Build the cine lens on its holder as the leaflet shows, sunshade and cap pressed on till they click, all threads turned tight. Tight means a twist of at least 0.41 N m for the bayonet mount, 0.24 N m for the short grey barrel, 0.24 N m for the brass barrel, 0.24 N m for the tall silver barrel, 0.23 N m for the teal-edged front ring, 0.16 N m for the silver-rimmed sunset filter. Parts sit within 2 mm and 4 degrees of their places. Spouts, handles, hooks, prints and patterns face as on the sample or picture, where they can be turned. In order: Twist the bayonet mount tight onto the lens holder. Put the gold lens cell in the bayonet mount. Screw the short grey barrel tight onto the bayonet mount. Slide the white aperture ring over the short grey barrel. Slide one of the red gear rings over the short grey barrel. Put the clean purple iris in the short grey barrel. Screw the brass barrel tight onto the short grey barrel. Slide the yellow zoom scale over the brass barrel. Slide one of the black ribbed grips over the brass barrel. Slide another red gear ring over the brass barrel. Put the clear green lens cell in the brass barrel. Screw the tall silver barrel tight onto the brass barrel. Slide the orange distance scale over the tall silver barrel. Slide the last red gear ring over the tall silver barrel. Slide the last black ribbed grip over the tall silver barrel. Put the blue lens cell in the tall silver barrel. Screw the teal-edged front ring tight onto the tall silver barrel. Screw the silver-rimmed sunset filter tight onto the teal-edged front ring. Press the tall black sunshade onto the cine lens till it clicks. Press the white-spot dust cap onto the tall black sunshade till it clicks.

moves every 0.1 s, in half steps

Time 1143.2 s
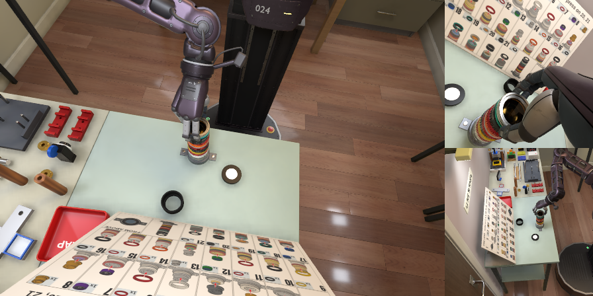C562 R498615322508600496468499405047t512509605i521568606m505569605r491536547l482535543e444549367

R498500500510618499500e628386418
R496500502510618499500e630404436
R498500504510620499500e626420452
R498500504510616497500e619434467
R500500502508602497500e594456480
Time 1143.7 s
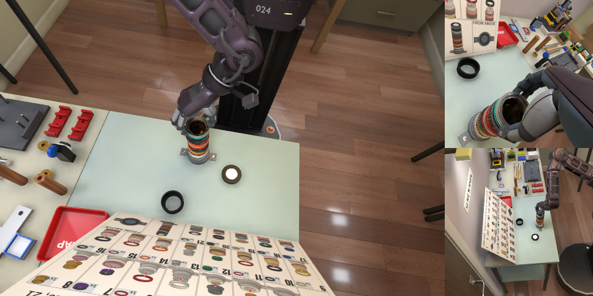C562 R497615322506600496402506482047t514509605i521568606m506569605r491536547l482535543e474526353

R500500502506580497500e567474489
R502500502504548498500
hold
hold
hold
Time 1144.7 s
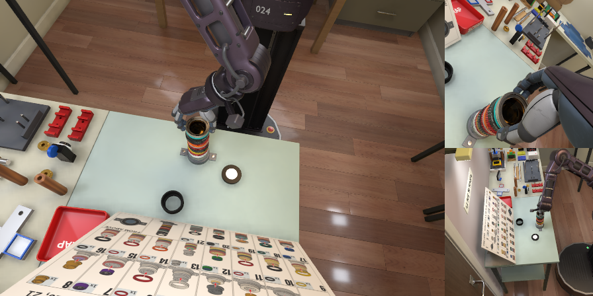C562 R497615322506600497402507516054t514505605i521571605m506572604r491536547l482535543e483523351

R504498502496446502500t499496500m500505501r500500503l500499503
R502498502494418503500t499498500i499504500r500498505
R502498502492398503500t499500500i499500500r500499503l501498504e446500524
R504500502492386503500r500498503e409524530
R506500501492386503500t500501500r500499503l500499503e384546539
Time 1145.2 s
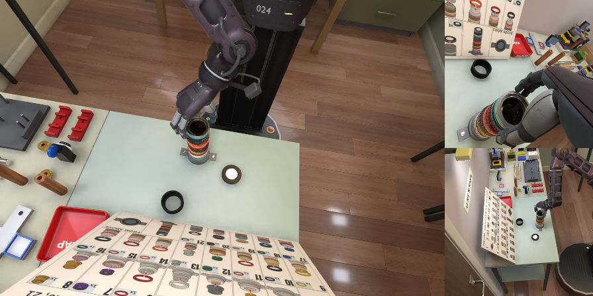C562 R498615323507600497418504444061t513502605i520576605m506576605r492534552l482533548e474522356

R504500500492384505500e365568553
R504498500490384505500r500500502l500500501e355588572
R504498502490384503500l501500501e359604592
R504498502490386503500r500500501e380606602
R502500502490386503500e408594600
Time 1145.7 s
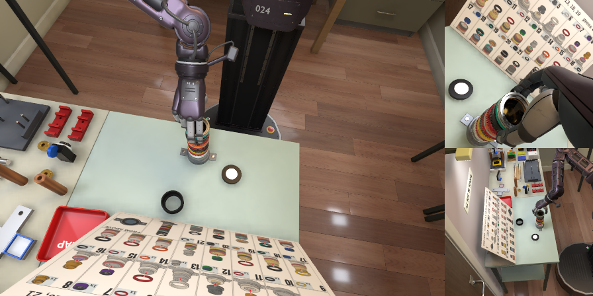C562 R498615323506600497499497400060t513503605i520576606m506576605r492534555l482532550e442542373

R500500502492388505500e442556581
R500500502492402503500
R502498500494422501500
R502498498494434501500e506472503
R502498498494438503500e504490498
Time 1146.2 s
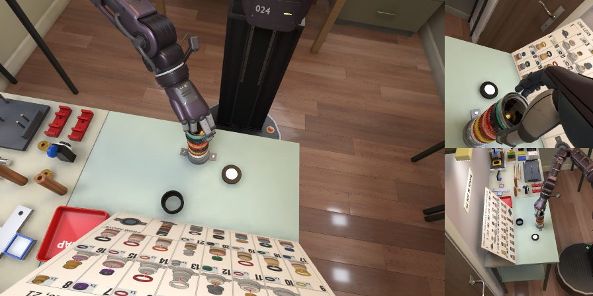C562 R498616323506600497561494421060t513503605i520576606m506576605r492534555l482532550e436546384

R502498498494436503500e494528499
R502500500496434502500e488558497
R500500502496432502500e489568493
R500500504494418503500
R502500504492400505500
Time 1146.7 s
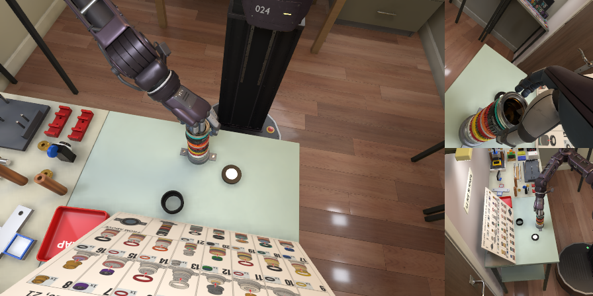C562 R498615323506600496596493474060t513503605i520576606m506576605r492534555l482532550e435556382

R504500504492386505500
R502500502492382503500e542510423
R500500502492384503500e550492422
R500498502492384505500e562472419
R502498502492396505500e565454429
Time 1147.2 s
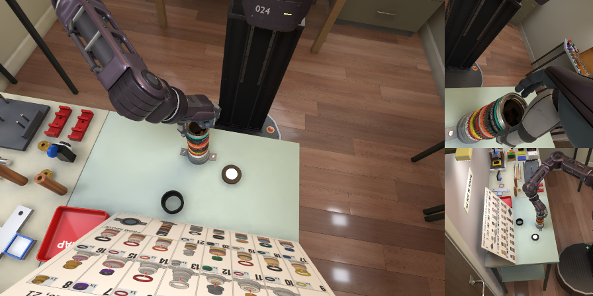C562 R498615323507600496576497564060t513503605i520576606m506576605r492534555l482532550e445558364

R502498500494414505500e570428440
R500498500496446504500e554436462
hold
hold
R498500502
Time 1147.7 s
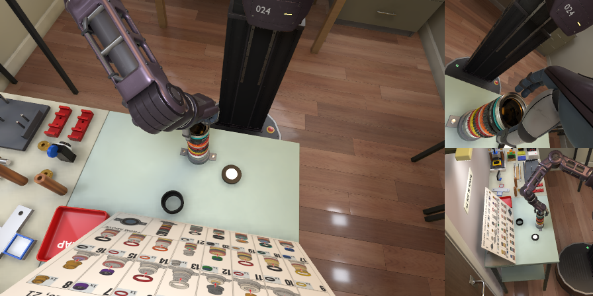C562 R497615323507600496553500585060t513503605i520576606m506576605r492534555l482532550e455547356

hold
hold
R506500499503500508500t500502500i500497500m500497500e517486490
R508500497507502513500t500504500i500496500m500495500e532476480
R508498497507502511500i500496500m500495500
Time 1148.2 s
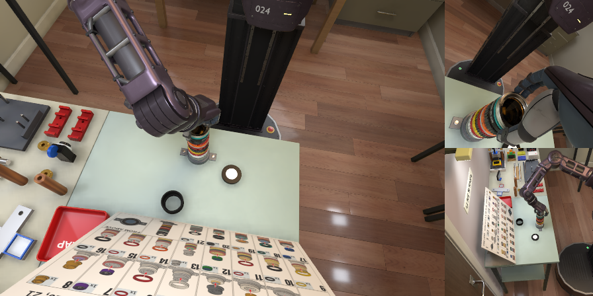C562 R498616323501600499553500585055t513505605i520572605m506573605r492534555l482532550e458545354

R506498499503502506500t500504500i500496500m500495500
Rt500504500i500496500m500495500
Rt499499500i500495500m500495500
Rt499500500i500500499m500499500
R502498502500504500500t500508500i500498500m500497499r500500499l500501499
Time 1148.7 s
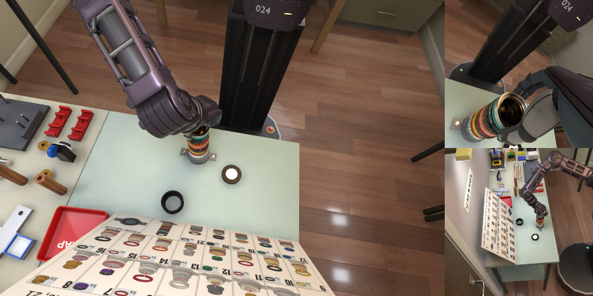C562 R498615323500600500554500584052t513505605i520569605m505569606r492534555l482532550e459544353

R502498500500526500500t501516499i500495500m500494499r500500498l500500498
R502500502500554500500t501520498i499492500m500491498r500500497e461514528
R502500502500582500500i499492499l501500498e433536552
R502500502500602500500t501519498i499490499m499489498r500500498l501500498e417552571
R502498500500612500500r500500498e420546581
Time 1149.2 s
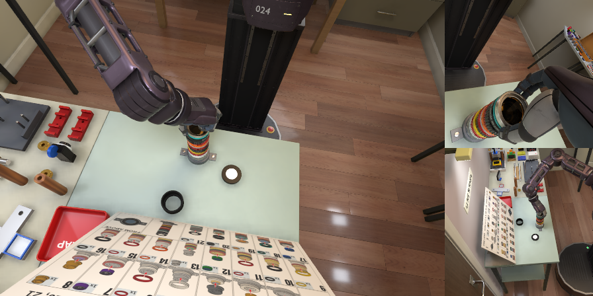C562 R498616323500600500591500541048t512508605i520568605m505568605r492534552l483533547e448550362

R502498500500616500500t502519498r500500498l500500498
R502498500500618500500r500500498
R500498500500616500500e465482568
R500498500500602500500r500500498l500501498
R500500500500586500500
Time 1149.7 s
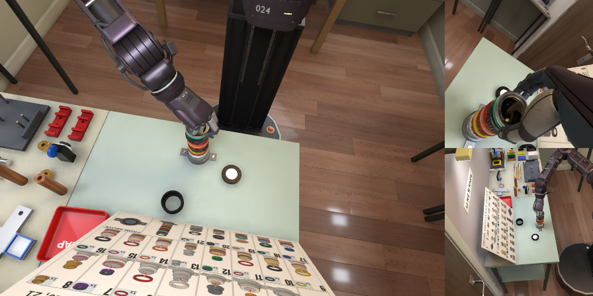C562 R498616322499600500588501453048t513508605i520568605m505568605r492533549l482533544e437549378

R502500502500576500500e500464520
R502500504500574500500e494496517
R502500504500574500500r500501499l500501499e485534514
R500500502500578500500e485552506
R498500500500592500500
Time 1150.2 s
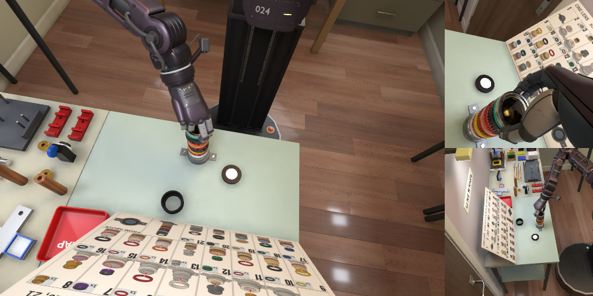C562 R498616323500600501544501410048t512508605i520568605m505569606r492534548l482535543e436550382

R500498500500606500500
R500498502500616500500r500501499e537496432
R502500502500618502500e561462409
R502500502500618502500e595422397
R502498504500618504500e626390402
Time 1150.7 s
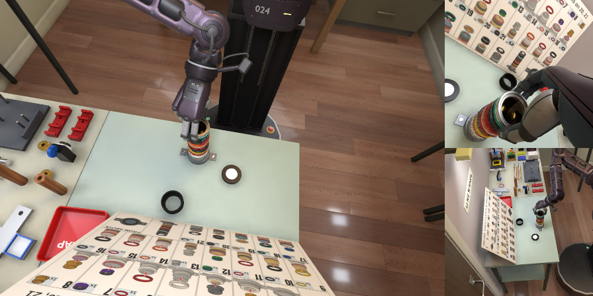C562 R498616323502600500453501412048t512508605i520568605m505569606r492535547l482535543e446546365

R500498504500618504500e640392418
R500498504502618504500e640408438
R500498504502620504500e638424455
R500498504502618502500e631438470
R502498504500606502500e598464479
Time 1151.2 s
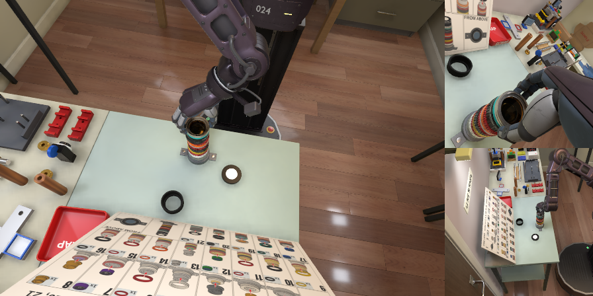C562 R497616323501600500401501488048t514508605i520568605m505568606r492535547l482535543e479525351

R504496504500586502500
R502498502500554500500
R502498502
hold
hold
hold
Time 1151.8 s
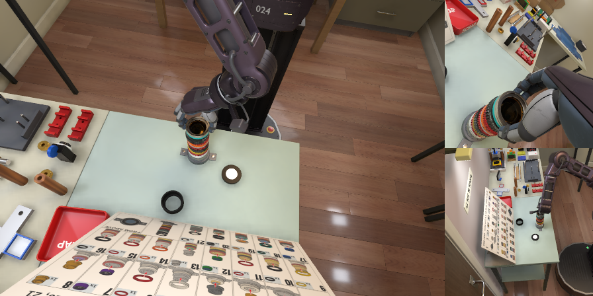C562 R497616323501600500402501520048t514508605i520568605m505568606r492535547l482535543e485525349

R502498502500498502500t500512499i499494500m500494499
Rt500502500i500499500m500499500
R502498502500498500500t500498500i500502500m500502500
R502498502500494500500t500496500i500504500m500504500
R502498502500472500500t500495500i500507500m500507500r500500501l500500501
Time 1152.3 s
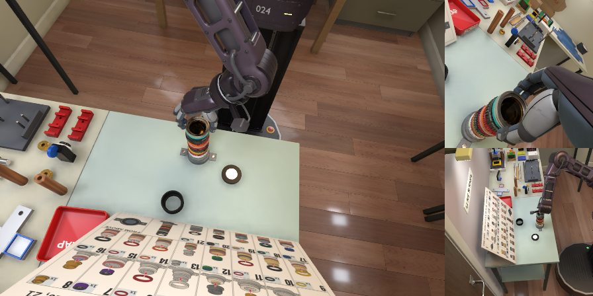C562 R497615323500600500401500517054t514504605i520572606m505571606r492535547l482535543e485525349

R502498502500446500500t499496500l501498502
R502500502500418500500t499499500i500503500r500499505l500499504e486480520
R500500500500398500500r500499504l500499503
R502500502500386500500r500498504e439492533
R502498502500384500500r500500504l500500501e398518539
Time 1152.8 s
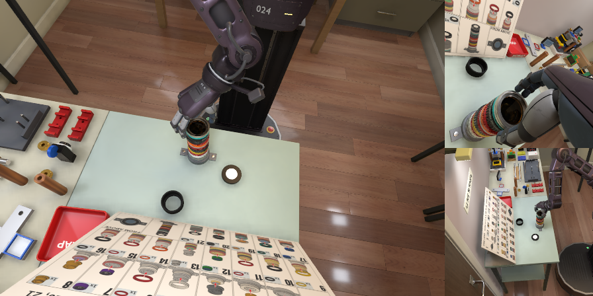C562 R497616323500600501417500444061t513502605i520576606m505576606r492533552l482533547e479521354

R502498500500384498500l500500501e365548551
R502500498500384498500l501500503e348576567
R504500498498384498500e350596583
R504500498498384500500e364602595
R502498500498388500500r500500501l500500501e396596594
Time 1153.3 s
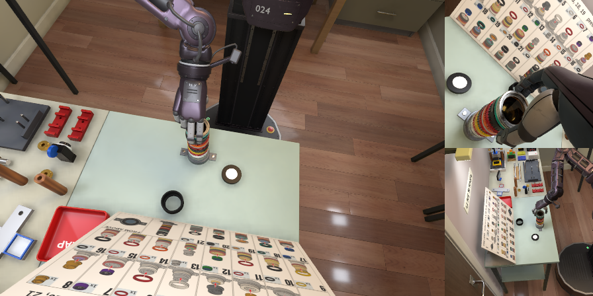C562 R498616323500600501500501400061t513502605i520576606m505576606r492534555l483533550e446538370

R500498500498390500500e430570580
R502498498500400498500
R502498498500414498500
R504498496498424498500e497500508
R502498496498426500500e490532503
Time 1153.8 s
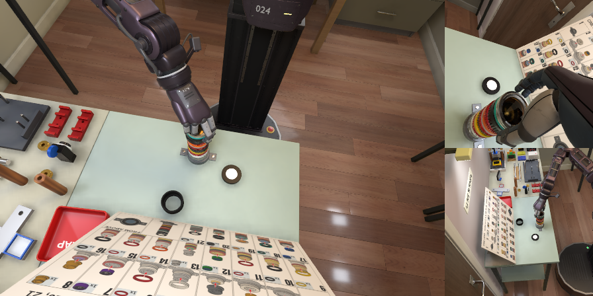C562 R498615323500600500568501427061t513502605i520576606m505576606r492534556l482533550e437545381

R502500498500424500500e486560498
R502500502500420500500e491568489
R504500502500410498500
R504500502500396498500
R506498501500384500500
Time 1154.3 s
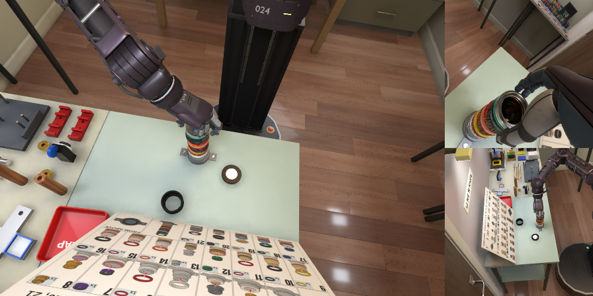C562 R498616323500600500600500493061t513502605i520576606m505576606r492534556l482533550e437558376

R506498503500382500500e546506425
R504500504500382500500e558488419
R504500504500384500500e570460420
R504500504500396500500e579432429
R502498502500414500500e588408440
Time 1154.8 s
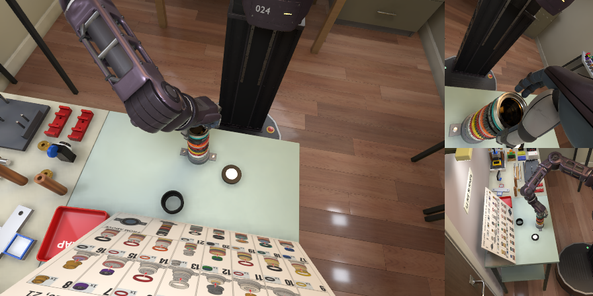C562 R498616323500600501566499575061t513502605i520576606m505576606r492534556l482533550e451553358

R500496502498446500500e567426465
hold
R498500502
hold
hold
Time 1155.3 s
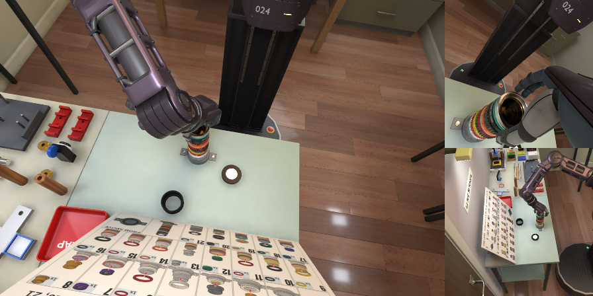C562 R498616323501600500553500585061t513502605i520576606m505576606r492534556l482533550e460544353

hold
Rt500502500i500498500m500497500
R502498502500502500500t500503500i500496500m500495500
hold
Rt500503500i500496500m500495500
